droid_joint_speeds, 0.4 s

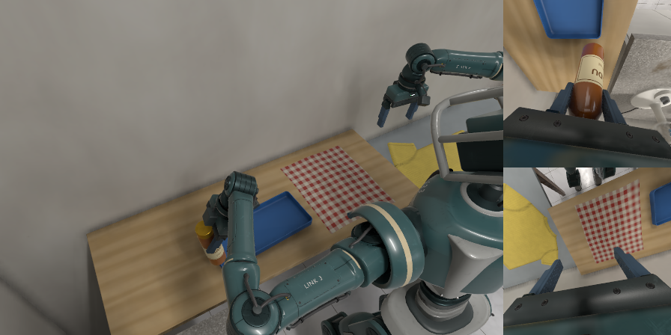R joints 122 31 -97 99 -63 95 -113, 419 -103 308, 3 0 -100, -1 100 0, 95. L joints 66 107 -61 125 -107 97 -75, 282 544 191, 3 45 -89, -100 5 -1, 50. Torso joints 463. Base. Camera -221 606 998, 64 -24 -73, -35 -94 -1

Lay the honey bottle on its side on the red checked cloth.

[-0.18, 0.02, -0.09, -0.03, -0.32, -0.21, -0.15, 0.28, 0.05, -0.52, 0.24, -0.05, 0.57, 0.23, 0.51, 0.60, 0.000, 0.000, 0.000, 0.000]
